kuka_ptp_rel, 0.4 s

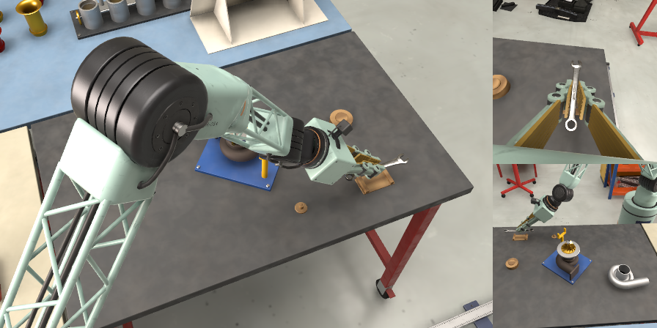R joints 61 39 108 64 -24 141, 384 -900 82, -1 -75 -66, -100 3 -2, 12. Torso joints 24. Base. Camera -173 -367 1123, 54 -19 -82, -36 -93 -2

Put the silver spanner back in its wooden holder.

PTP_REL {A1 0.74, A2 2.69, A3 0.47, A4 -7.95, A5 -1.06, A6 7.30}
GRIP(0.0)
